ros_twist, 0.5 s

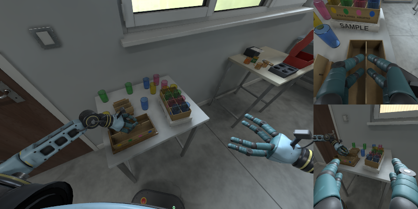R 371 -247 265, 57 79 -22, 81 -58 -2, 112, tips 19 -66 131, 19 66 131, -19 66 131, -19 -66 131. L 438 194 89, 43 -59 -68, -81 -58 0, 5, tips 19 11 131, 19 -11 131, -19 -11 131, -19 11 131. Base. Camera 129 13 628, 65 11 -75, 16 -99 0

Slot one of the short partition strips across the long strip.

right_twist: {linear: {x: 0.001, y: 0.000, z: 0.000}, angular: {x: 0.00, y: 0.00, z: 0.00}}
right_gripper: {position: 0.112}
right_thumb: {thumb_x: 0.000, thumb_y: 0.000, thumb_z: 0.000}
right_index: {index_x: 0.000, index_y: 0.000, index_z: 0.000}
right_middle: {middle_x: 0.000, middle_y: 0.000, middle_z: 0.000}
right_ring: {ring_x: 0.000, ring_y: 0.000, ring_z: 0.000}
left_twist: {linear: {x: 0.143, y: 0.129, z: 0.040}, angular: {x: 0.15, y: 0.11, z: 0.10}}
left_gripper: {position: 0.013}
left_thumb: {thumb_x: 0.000, thumb_y: 0.004, thumb_z: 0.001}
left_index: {index_x: 0.000, index_y: -0.004, index_z: 0.000}
left_middle: {middle_x: 0.000, middle_y: -0.004, middle_z: -0.001}
left_ring: {ring_x: 0.000, ring_y: 0.004, ring_z: 0.001}
cmd_vel: {linear: {x: 0.000, y: 0.000}, angular: {z: 0.000}}
